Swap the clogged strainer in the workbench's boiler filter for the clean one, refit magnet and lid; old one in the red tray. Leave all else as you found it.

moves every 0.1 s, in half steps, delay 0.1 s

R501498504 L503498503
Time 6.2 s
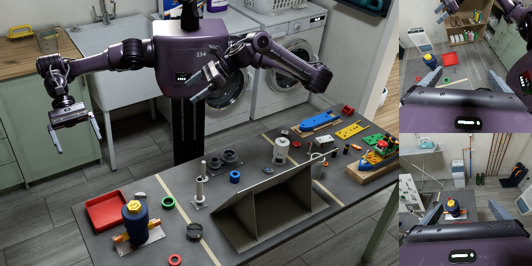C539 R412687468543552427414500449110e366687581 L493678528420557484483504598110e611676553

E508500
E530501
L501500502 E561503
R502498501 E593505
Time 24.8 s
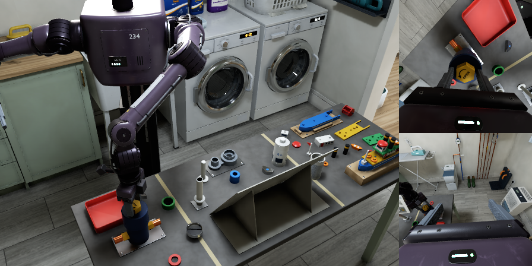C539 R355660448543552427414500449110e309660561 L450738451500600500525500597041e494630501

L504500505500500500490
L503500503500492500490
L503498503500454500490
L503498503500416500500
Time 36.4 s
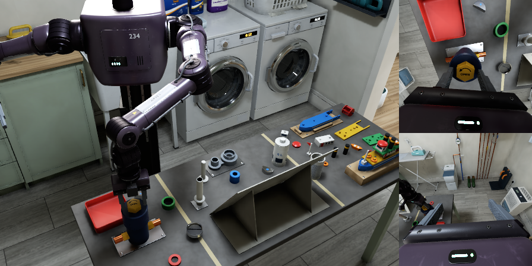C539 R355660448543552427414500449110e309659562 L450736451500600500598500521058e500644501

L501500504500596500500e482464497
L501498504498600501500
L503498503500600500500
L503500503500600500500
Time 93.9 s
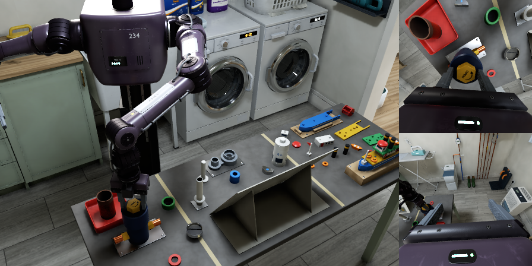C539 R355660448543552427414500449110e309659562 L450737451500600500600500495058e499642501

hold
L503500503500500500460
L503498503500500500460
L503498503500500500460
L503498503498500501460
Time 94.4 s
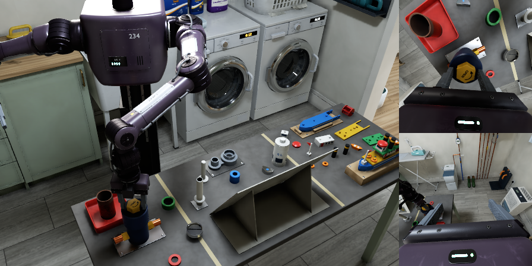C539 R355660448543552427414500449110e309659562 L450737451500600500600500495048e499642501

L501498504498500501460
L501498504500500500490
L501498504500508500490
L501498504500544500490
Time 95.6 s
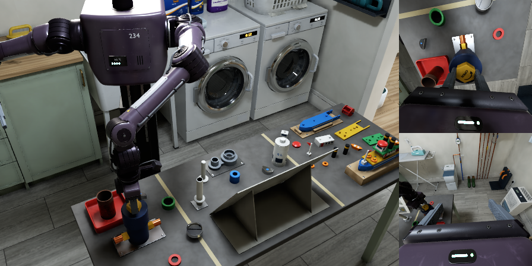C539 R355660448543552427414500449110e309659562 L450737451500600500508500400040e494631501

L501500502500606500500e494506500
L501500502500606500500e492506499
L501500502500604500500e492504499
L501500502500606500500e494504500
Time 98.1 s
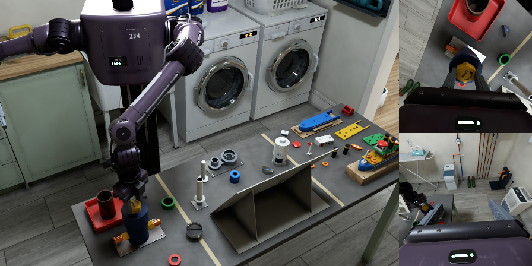C539 R355660448543552427414500449110e309659562 L450738451500600500555500583050e492628502

L503498503500498500500
hold
L503500503500492500500
L503500503500454500500
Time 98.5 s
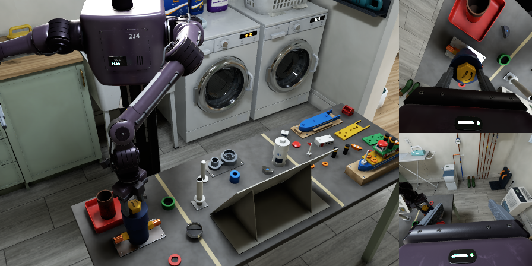C539 R355660448543552427414500449110e309659562 L450738451500600500555500584058e492628502

L501498502500416500500
L501498502500398500500
L503498503500394500500
L504498505500394500500
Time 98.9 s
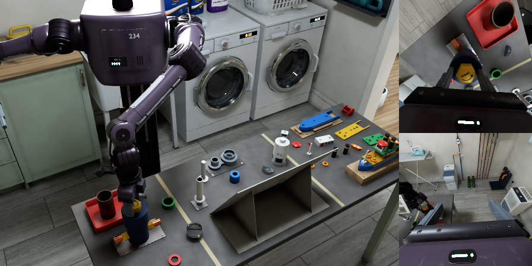C539 R355660448543552427414500449110e309659562 L450738451500600501494499600058e495634501

L501500504498396501500
L501500502500396500500
L503498503500394500500
L503498503499394498500
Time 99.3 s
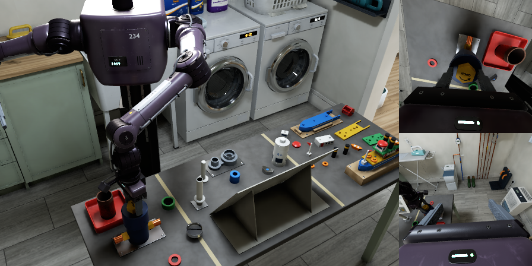C539 R355660448543552427414500449110e309659562 L450738451500600500424500565058e498640501

L503498503500394500500e497514500
L501498504500394500500e492502499
L501498504500394500500
L501500504500394500500e493504501
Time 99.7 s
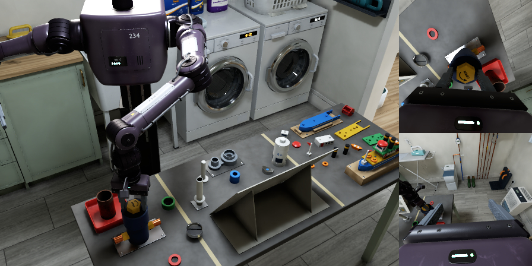C539 R355660448543552427414500449110e309659562 L450738451500600500400500490058e499643501

L503500500500394500500e487496497
L501498502500396500500e491500502
L501498504500394500500e493502501
L503498503500394500500e492500499
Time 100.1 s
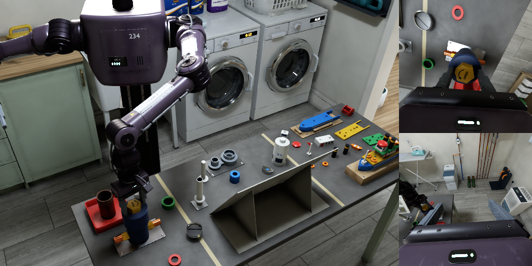C539 R355660448543552427414500449110e309659562 L450738451500600500438500422058e499642501

L503498503500394500500e493502501
L503500503500394500500e494506502
L503500503500394500500e492502499
L503498503500394500500
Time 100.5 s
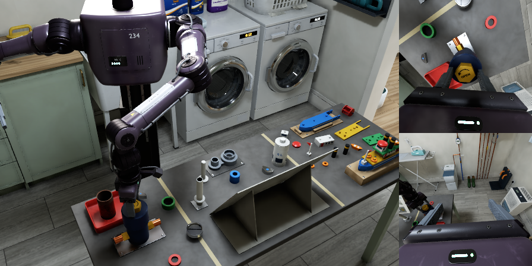C539 R355660448543552427414500449110e309659562 L450738451500600500514500401058e499642501

L501496504500394500500e493500501
L503498503500396500500e490494501
L501498502500396500500e490500501
L503500503500394500500e493506501
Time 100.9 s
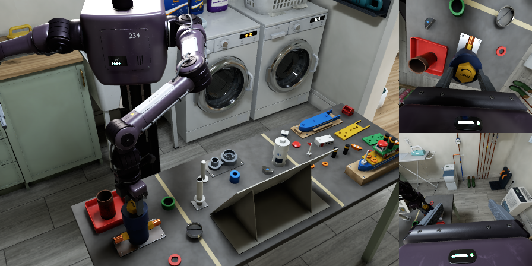C539 R355660448543552427414500449110e309659562 L450737451500600500581500441058e498642501

L503498503500400500500
L503498503500438500500
hold
L501498504498498501500
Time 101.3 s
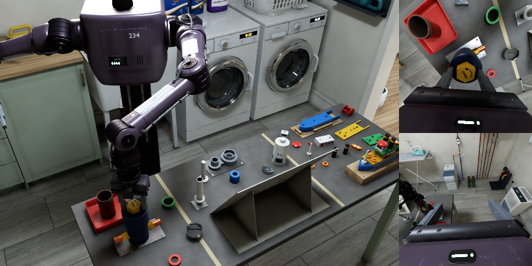C539 R355660448543552427414500449110e309659562 L450738451501600500600499495058e499644501

hold
L501498502500500500500
hold
hold
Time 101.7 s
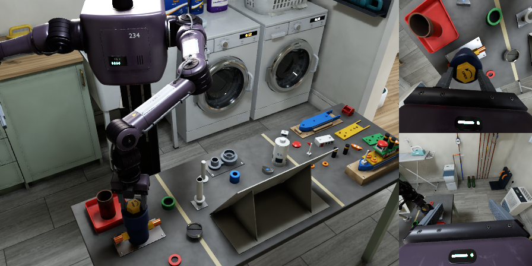C539 R355660448543552427414500449110e309659562 L450738451500600500600500495058e499644501

L501498504500500500460
L501498504500500500460
L503498503500500500460
hold
L503498503498500501460
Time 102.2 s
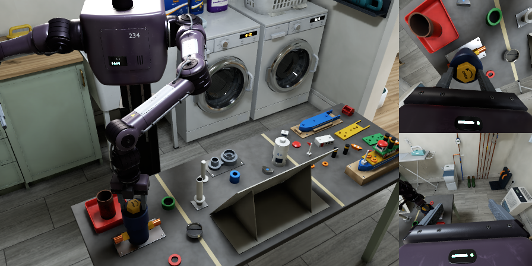C539 R355660448543552427414500449110e309659562 L450738451501600500600499495044e499644501

L501498504498500501460
L501498504500508500500e490496498
L501498504500546500500e487486497
L501500504498584501500
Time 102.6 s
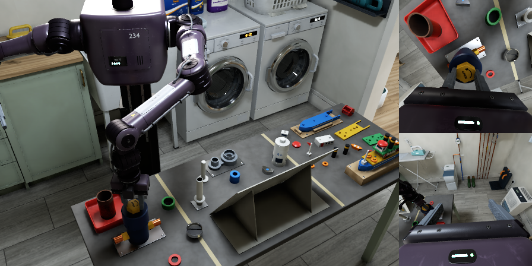C539 R355660448543552427414500449110e309659562 L450738451501600500600499493040e499644501

L501500504500602500500
L501500504500606500500e483474499
L501500504500608500500
L503500503500606500500
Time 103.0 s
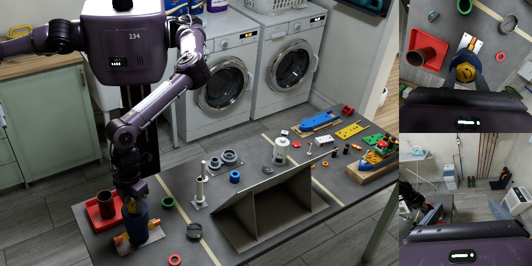C539 R355660448543552427414500449110e309659562 L450738451501600500571499430040e497638501

L503500503501606502500e480476501
L503500503501606502500
L503500503500606500500e487492500
L501500502500606500500e494502500
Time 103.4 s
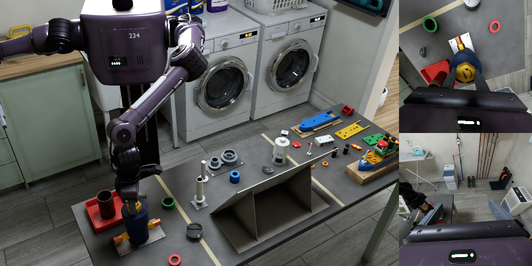C539 R355660448543552427414500449110e309659562 L450738451500600500488500401040e495632501

L501500502500606500500e494504500
L501500502500606500500e494504500
L501500502500604500500e492506499
L501500502500604500500e492504499
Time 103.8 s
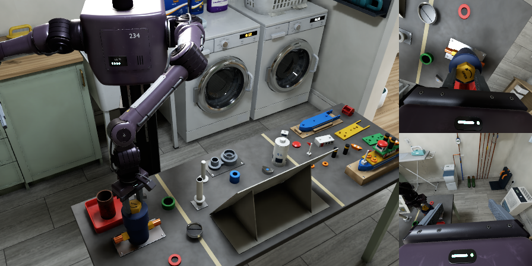C539 R355660448543552427414500449110e309659562 L450738451500600500420500440040e495632501

L501500502500606500500e492504499
L501500502500606500500e494504500
L500500500500606500500e492506499
L500500500500606500500e492506499
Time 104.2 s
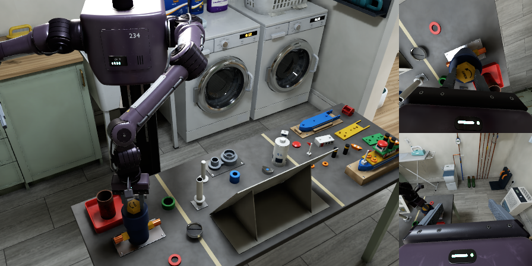C539 R355660448543552427414500449110e309659562 L450738451500600500400500506040e494632501

L500500500500606500500e492504499
L500500500500606500500e492504499
L500500500500606500500e492504499
L498500501500606500500e494504500
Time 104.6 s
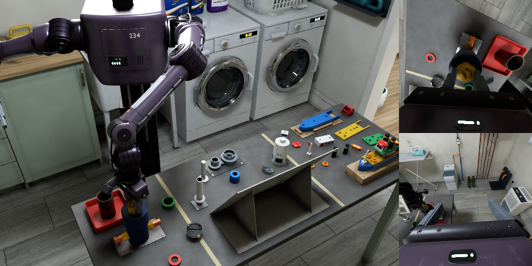C539 R355660448543552427414500449110e309659562 L450738451500600500443500582040e494632501

L498500501500606500500e494504500
L498500501500606500500e492506499
L498500501500606500500
L498500501500598500500e486490502
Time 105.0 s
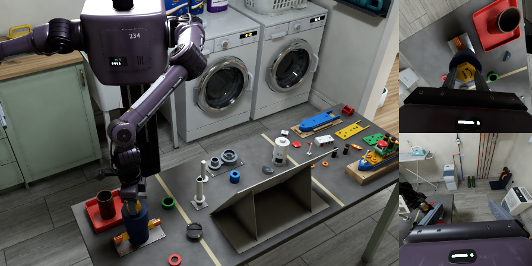C539 R355660448543552427414500449110e309659562 L450738451500600500520500598040e493631501

L500500503500562500500
hold
hold
hold
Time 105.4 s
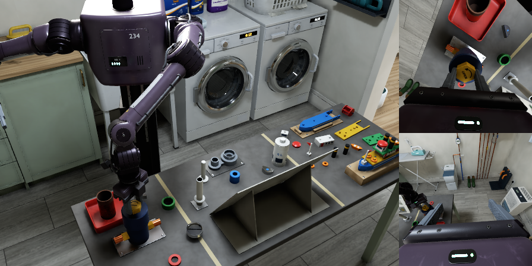C539 R355660448543552427414500449110e309659562 L450738451500600500555500584040e493630501

L500500503500500500518
hold
hold
hold
hold
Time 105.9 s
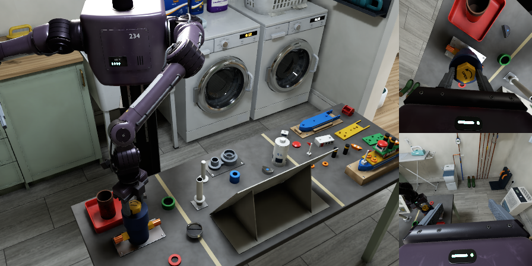C539 R355660448543552427414500449110e309659562 L450738451500600500555500583058e492630501

L503498503
L503498503498476501500
L503498503498436501500
L503498503500410500500
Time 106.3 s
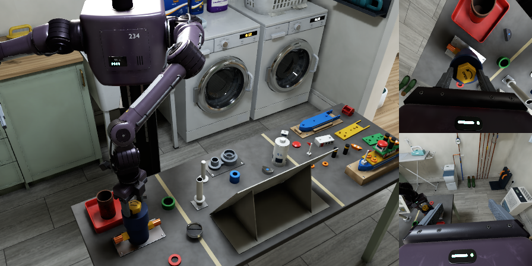C539 R355660448543552427414500449110e309659562 L450738451500600500535500594058e494632501

L501498502500402500500
L501498502500400500500
L503498503500400500500
L503498503500400500500
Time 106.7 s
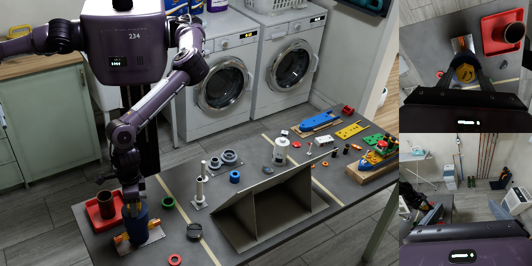C539 R355660448543552427414500449110e309659562 L450738451500600500461500592058e497638501

L503500503500400500500
L503500503500400500500
L503498503500400500500e497518500
L503498503500400500500e496508501
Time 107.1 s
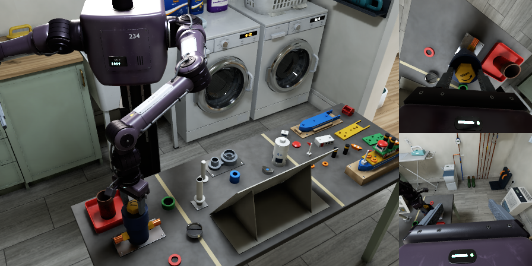C539 R355660448543552427414500449110e309659562 L450738451500600500408500539058e498643501

L503498503500400500500e493504498
L501498504500402500500e493506498
L501498502500400500500e492504499
L503500503500400500500e492498499
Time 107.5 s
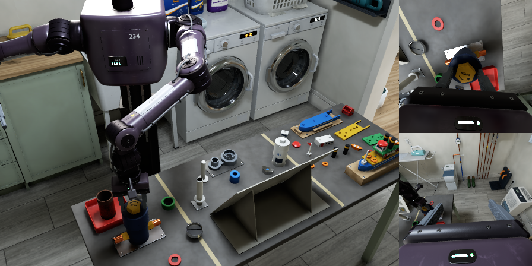C539 R355660448543552427414500449110e309660562 L450738451500600501406500465058e499643501

L503498503499400498500e492502499
L503496503499400498500e492500499
L501500504500400500500e492504499
L500498503498400501500e494500500
